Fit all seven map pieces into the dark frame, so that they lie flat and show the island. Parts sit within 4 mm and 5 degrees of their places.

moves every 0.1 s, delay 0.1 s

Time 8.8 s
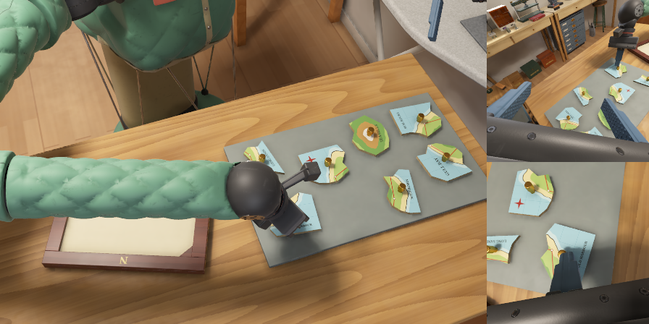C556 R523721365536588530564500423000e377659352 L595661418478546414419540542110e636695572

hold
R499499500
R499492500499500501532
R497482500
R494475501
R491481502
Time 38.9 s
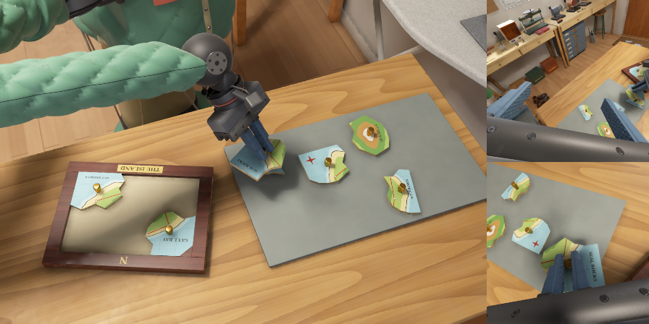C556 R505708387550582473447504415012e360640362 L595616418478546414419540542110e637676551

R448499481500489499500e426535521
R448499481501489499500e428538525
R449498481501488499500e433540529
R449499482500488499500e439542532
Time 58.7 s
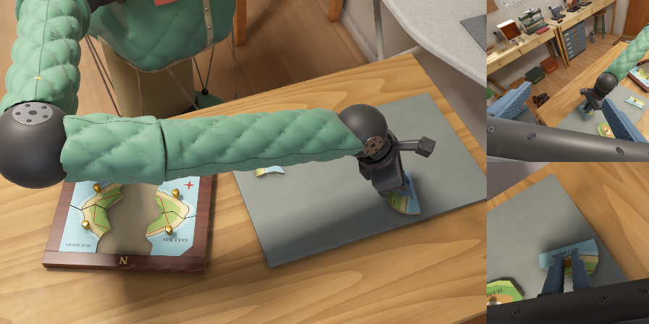C556 R579723380556583500499500400012e427649354 L595616418478546414419540542110e637676551

hold
hold
hold
R499498501
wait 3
R496488500500501500500
R493478499500502500500
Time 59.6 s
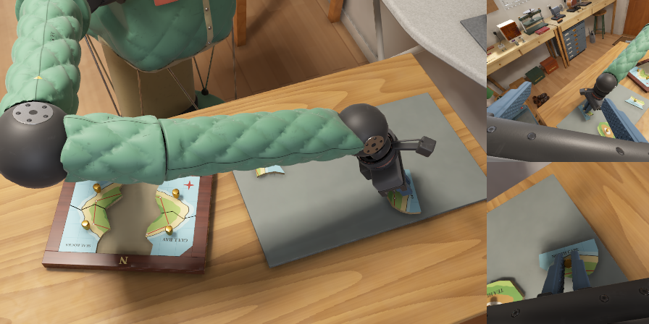C556 R579723381556583500499500400012e427649355 L595616418478546414419540542110e637676551

R482469497500506500500
R470468494501511500500e477480503
R457473490501515500500
R449482488501518501500
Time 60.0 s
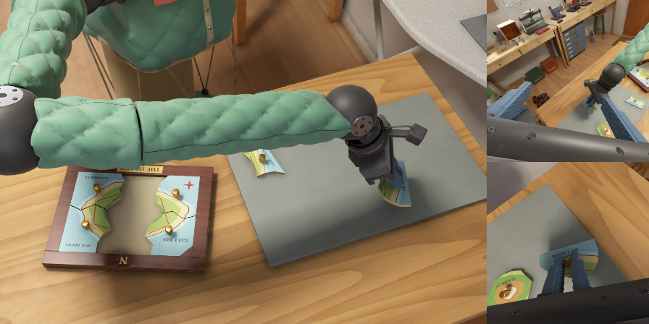C556 R567710378555583492484501401012e415639356 L595616418478546414419540542110e637676551

R446491487502520501500
R445496487502520501500e461492502
R445500488502520501500e463494503
R445499488502520501500e463498503
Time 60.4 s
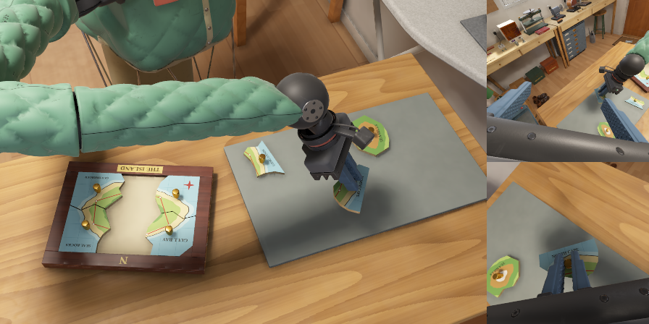C556 R545708372550584479457503410012e396635357 L595616418478546414419540542110e637676551

R445499488502520501500e463501503
R445499488501520501500e462502504
R445499488501520501500e463503505
R444500488502520500500e461506506
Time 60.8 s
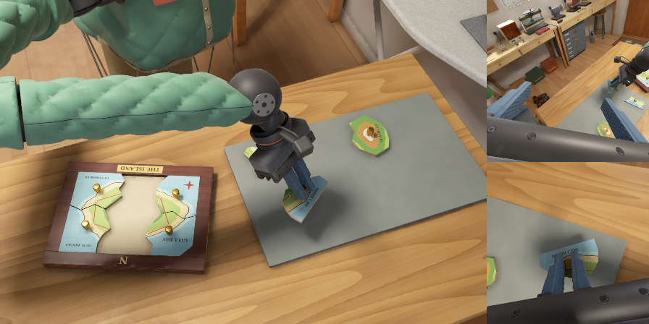C556 R522708367542585467433505426012e378635359 L595616418478546414419540542110e637676551

R443499488502520500500e460507507
R444500489502520500500e460510507
R443499488502520500500e460511509
R443499488502520500500e461511511
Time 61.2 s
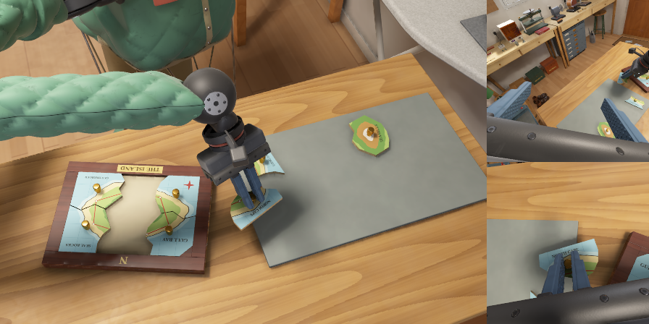C556 R499708362532585459415507448012e359638363 L595616418478546414419540542110e637676551

R444499488501520500500e462513511
R444499489501521500500e462517511
R443499489502521500500e462517513
R444499489502520500500e462518515
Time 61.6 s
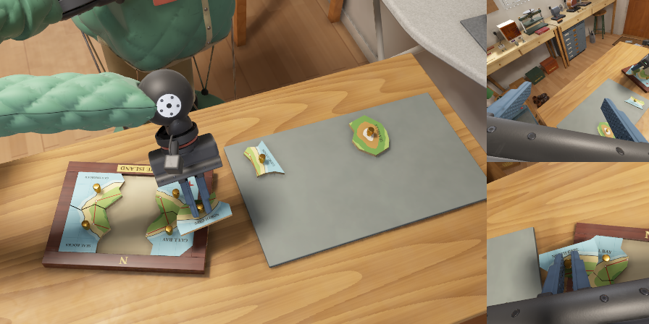C556 R479708358522586454405509472012e345643368 L595616418478546414419540542110e637676551

R444499489501520500500e462520516
R445501489501520499500e464522517
R450507491501518499500
R457513492501515500500
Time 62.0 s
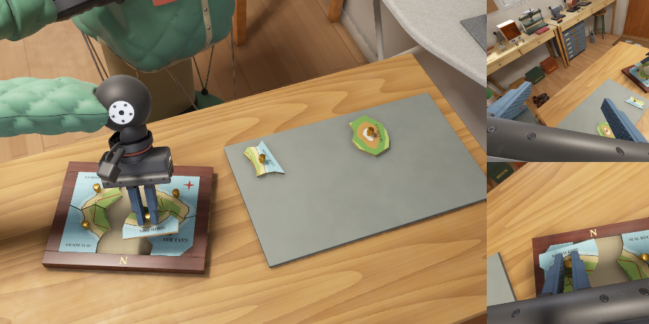C556 R454709353509587451401511503012e323655377 L595616418478546414419540542110e637676551

R473518495500510501500
R487517498500505500500
R497510501
R499503501500500500500
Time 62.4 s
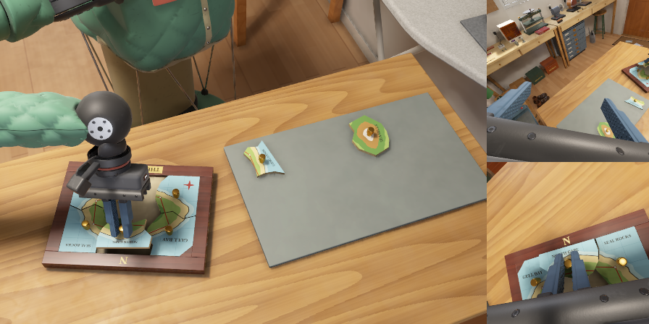C556 R446716351504587451401511512012e319660379 L595616418478547414419540542110e637676551

hold
hold
hold
R500498501
R501498501
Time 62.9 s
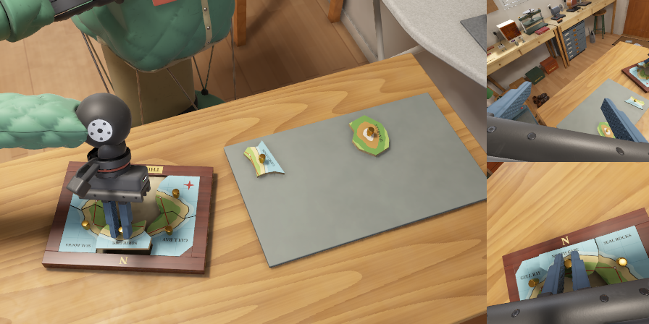C556 R446716351504587451401511512012e318661379 L595616418478546414419540542110e637676551

R502498501
hold
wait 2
R499500501
R498503501500500501500
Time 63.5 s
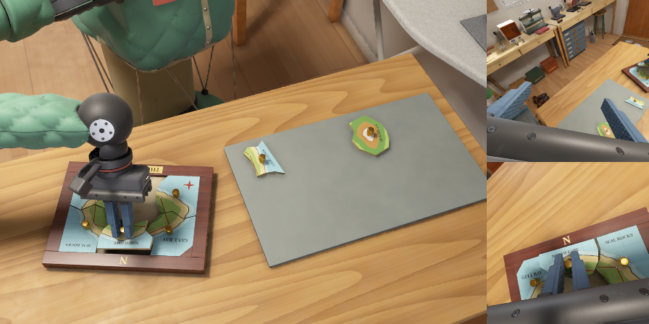C556 R447716351504587451401511512012e319660379 L595616418478546414419540542110e637676551

R499504501
R500504501
R500503501e503504496
R499502501e503507496
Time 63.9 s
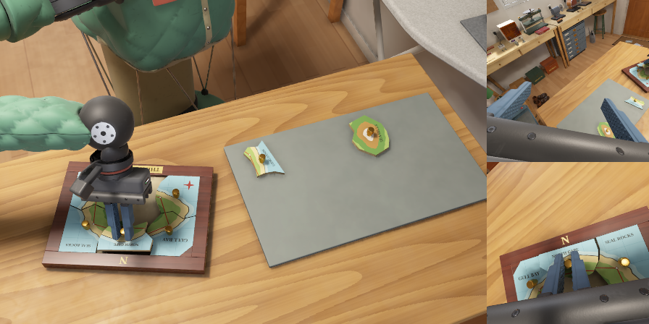C556 R447718351503587451401510512012e319662379 L595616418478546414419540542110e637676551

R498501501
R497500500
R497499499
R497499499499500501500
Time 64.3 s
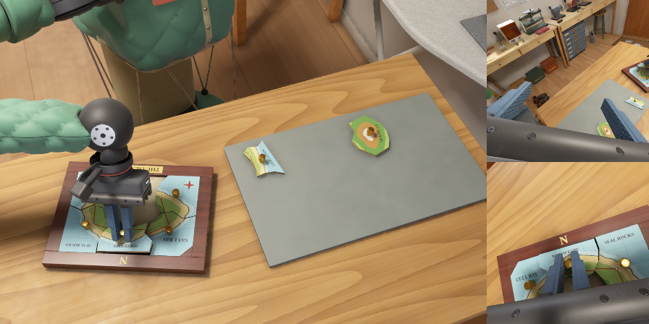C556 R446719351503587451401510512012e318664379 L595616418478546414419540542110e637676551

R498500500498500503500
R500502501496500505500
R500503501496500507500
R500504501496500507500
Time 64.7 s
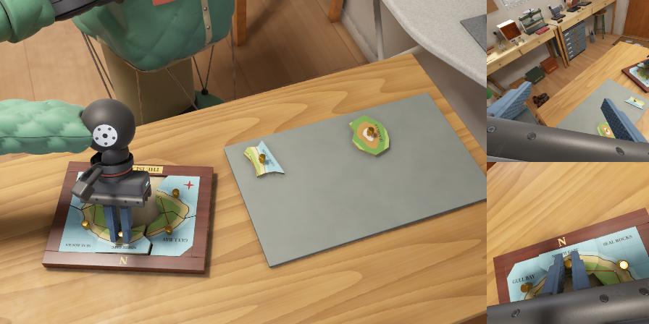C556 R446720351499585448401505512012e322662377 L595616418478546414419540542110e637676551

R500503501497500505500
R500502501
R500500501499500501500
hold
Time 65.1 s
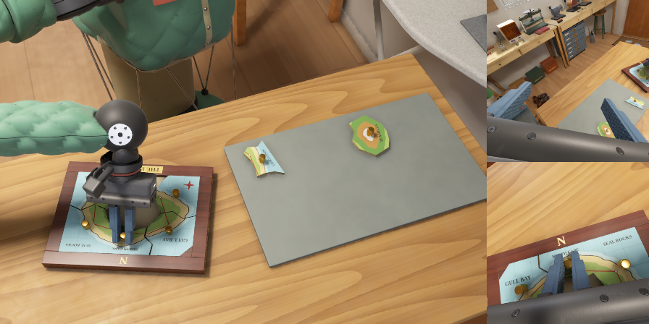C556 R446722351494583445401500512012e324661375 L595616418478546414419540542110e637676551

hold
hold
R499499501500500500520
hold
hold
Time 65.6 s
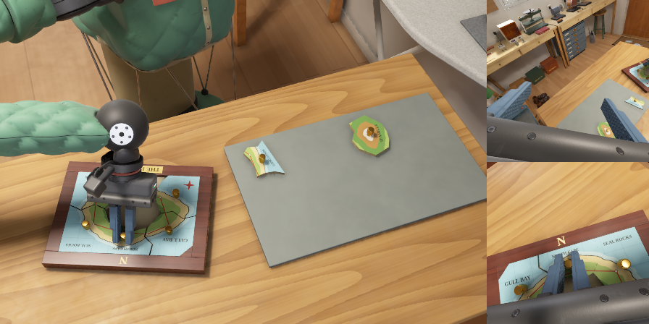C556 R446722351493583444401500512014e325661375 L595616418478546414419540542110e637676551

hold
hold
hold
R501494501
R502485502500499500500
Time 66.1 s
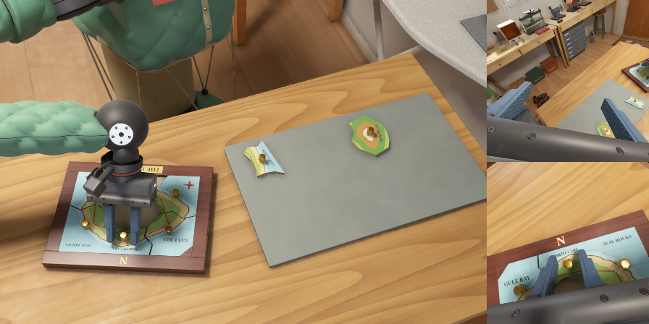C556 R446722351493583444401500512032e325661375 L595616418478546414419540542110e637676551

R507476506501496500500
R514470513501493500500e510483497
R524471520501489500500e518478493
R533478526502485500500e523477490
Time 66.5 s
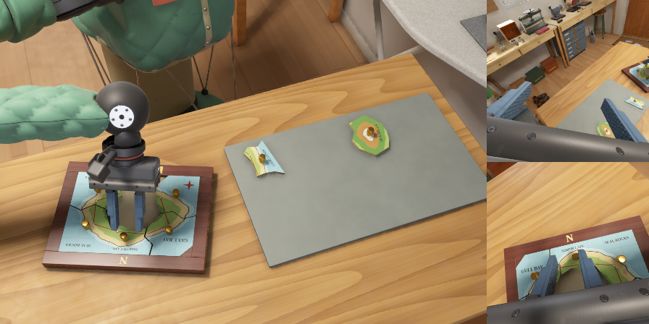C556 R450712354497583445400499504032e326657375 L594616418478547414419540542110e637676551

R538486530503482500500e528479488
R539493532502481500500e530481487
R538496533502481500500e532484486
R537499532503482500500e532486486
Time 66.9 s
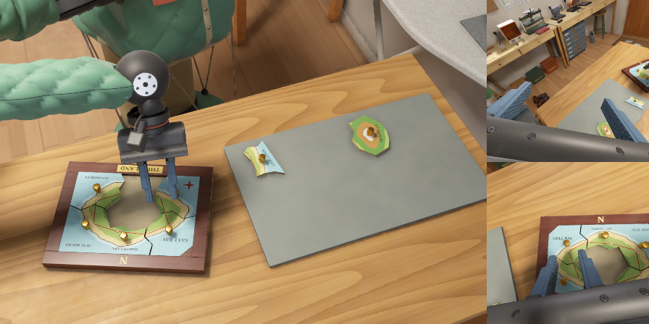C556 R468707368512585449403499476032e339646370 L595616418478546414419540542110e637676551

R537499532503482500500e535486487
R537499532502481500500e536487488
R538499533502481501500e538486487
R538499533502481501500e541487488
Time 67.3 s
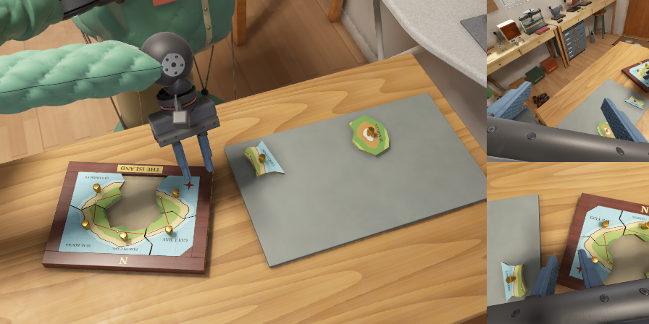C556 R484707382524587457413499451032e353640365 L595616418478546414419540542110e637676551

R537499532502482501500e540489489
R537499532502481501500e541490490
R534503530502482501500e539494490
R529508527502485501500e537498490
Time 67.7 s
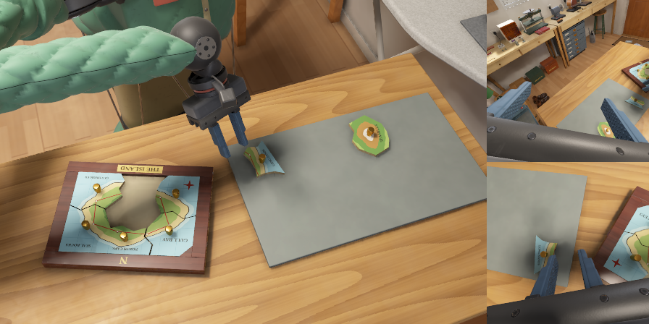C556 R499708395532589466429499430032e370634361 L595616418478546414419540542110e637676551

R522513520502489500500e530503491
R512514511501493500500
R503512505
hold
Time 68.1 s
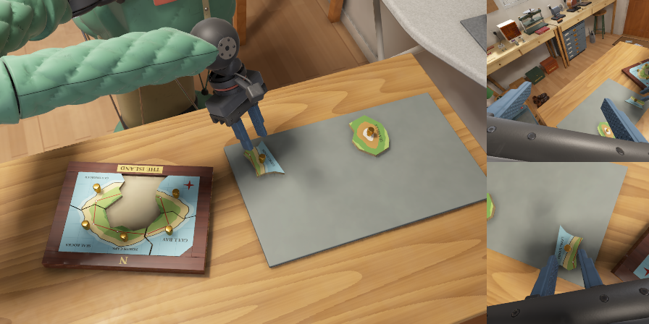C556 R506714400535589472437499422032e378635359 L595616418478546414419540542110e637676551

hold
hold
R499499500
hold
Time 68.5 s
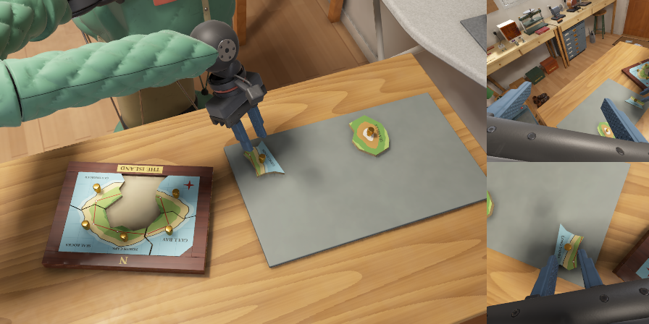C556 R506714400535589472437500422032e379636359 L595616418478546414419540542110e637676551

hold
R498500499
hold
hold
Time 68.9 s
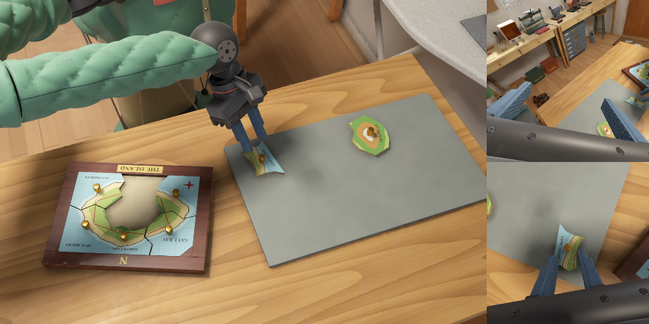C556 R506714400535589472437500422032e378636359 L595616418478546414419540542110e637676551

hold
R503504497
R507510494
R510516492
R510517492
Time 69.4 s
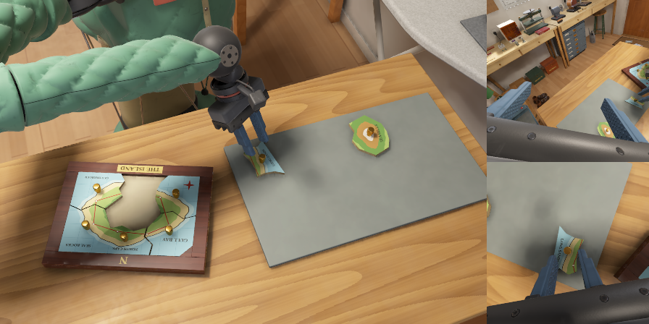C556 R508717398535589472437500422032e381638357 L595616418478546414419540542110e637676551

R506515494e511509495
R503509497
hold
R499500501
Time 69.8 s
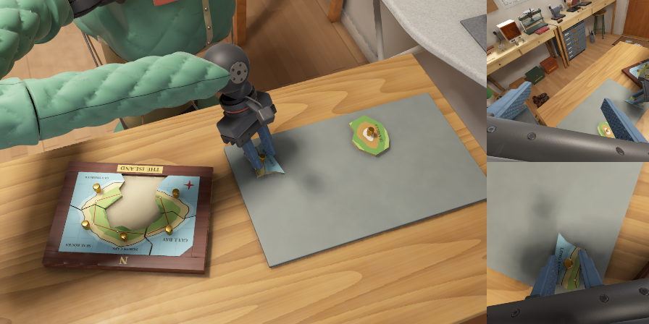C556 R511723396535589472437500422032e384640356 L595616418478546414419540542110e637676551

hold
R499499500500500500468
hold
hold
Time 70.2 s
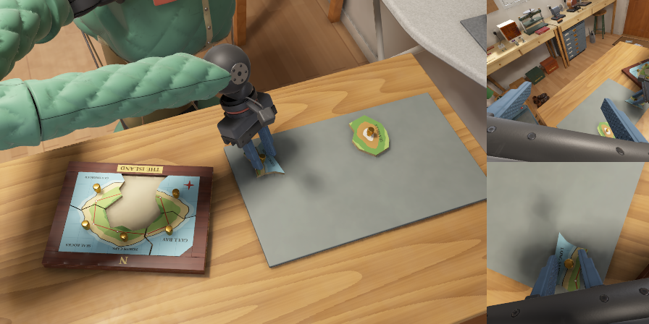C556 R511723396535589472437500422027e384640356 L595616418478546414419540542110e637676551

hold
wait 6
R498498501
hold
hold
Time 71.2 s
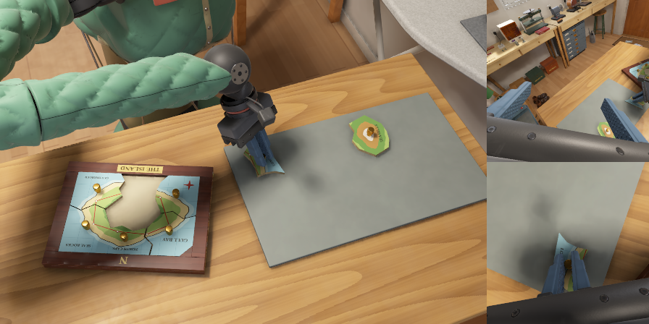C556 R511723396535589472437500422012e384640356 L595616418478546414419540542110e637676551

hold
R498490500500499499500
R495480499500498499500
R486472497499494500500e475494507
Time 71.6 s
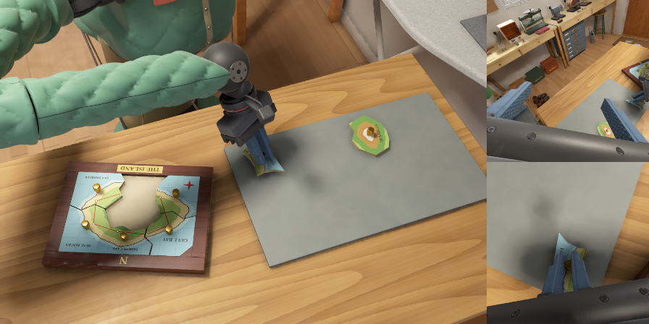C556 R510719396536589472438500421012e381639357 L595616418478546414419540542110e637676551

R477471495498489500500e462497510
R470475493498485500500e450505511
R465482491498483500500
R463490491498482499500
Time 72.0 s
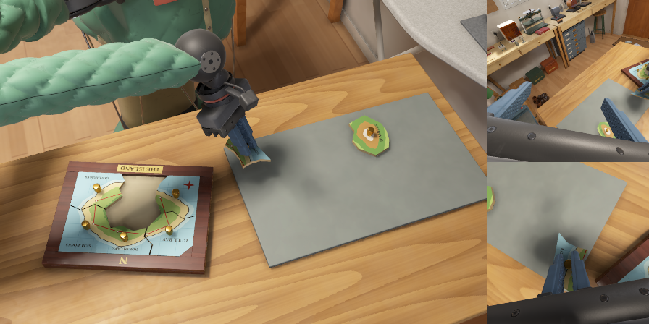C556 R501710394540589476452498412012e367639361 L595616418478546414419540542110e637676551

R464494491498481499500
R463497491498481499500e444529518
R464499492498482499500e449528520
R463499492498482499500e449531522
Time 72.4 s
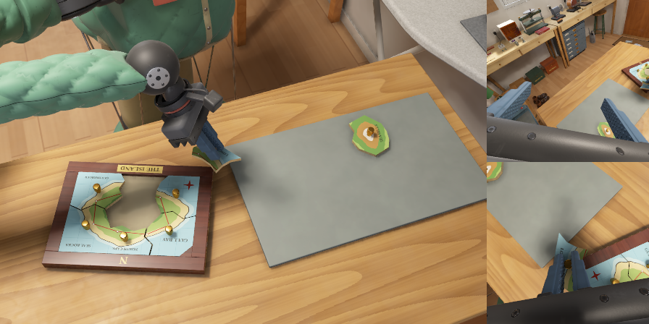C556 R484709389547587486480495402012e335653370 L595616418478546414419540542110e637676551

R463499492498481499500e453532524
R463499492497481499500e455530526
R463499492497481499500
R463499492498482499500
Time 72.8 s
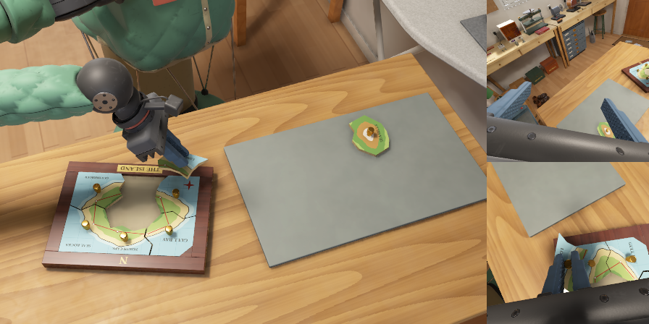C556 R470709386551586495504492400012e319663378 L595616418478546414419540542110e637676551

R464502492499482499500
R467508493499483498500
R473513495498486498500
R483515497499491499500
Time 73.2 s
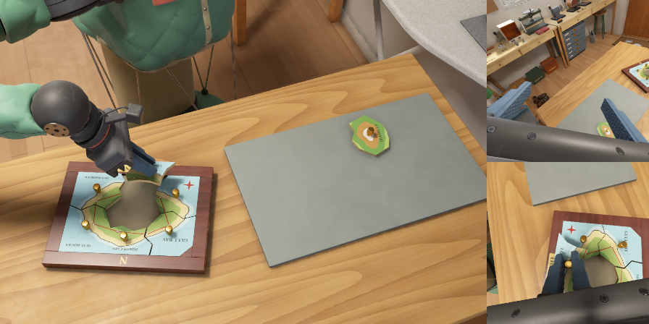C556 R455712382553584507530489405012e301678393 L594616418478546414419540542110e637676551

R492515499
R498509501
R500503501499499501500
hold
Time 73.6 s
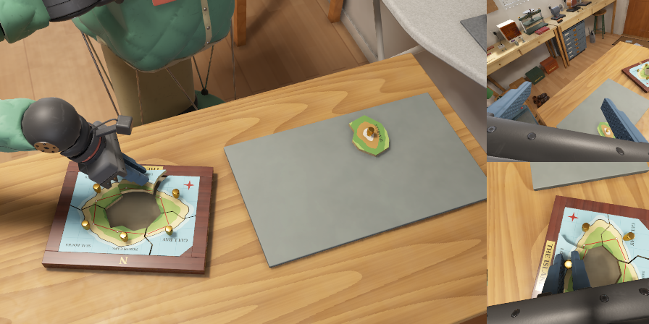C556 R453717382553584509533489406012e299681395 L595616417478547414419540542110e637676551

R500498501500500500500
hold
R501499502
R502501502
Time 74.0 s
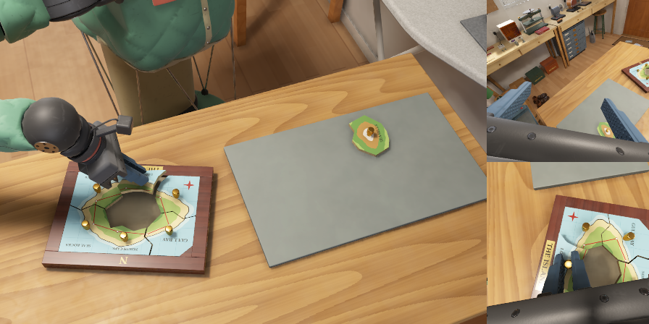C556 R453717382553585509534489406012e300681395 L594616418478547414419540542110e637676551

R501503502
R500504501
R499503501
R499502501
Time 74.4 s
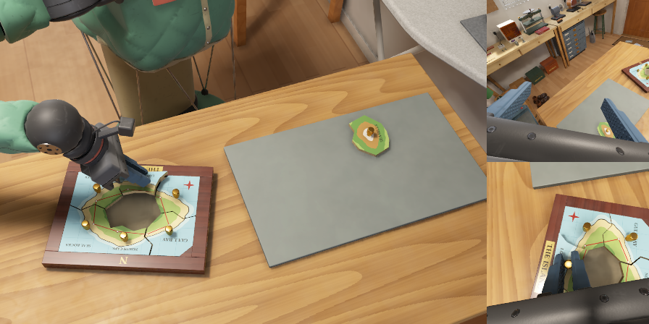C556 R453718382553585509534489406012e300681395 L595616418478547414419540542110e637676551

R499501502
R498500503
R497500503
R497500503500500501500
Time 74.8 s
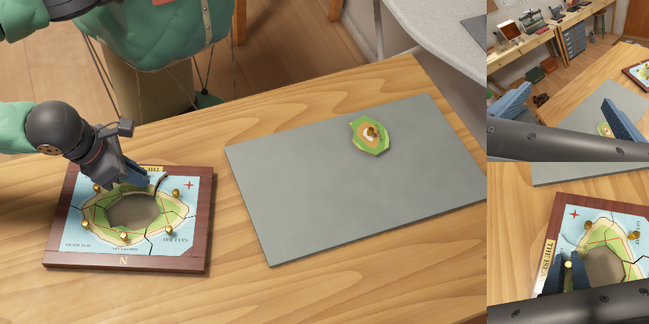C556 R453719382552585509534489406012e299681395 L595616418478547414419540542110e637676551

R498501502502500504500
R499502501503500506500
R500504501504500507500
R500504501504500507500
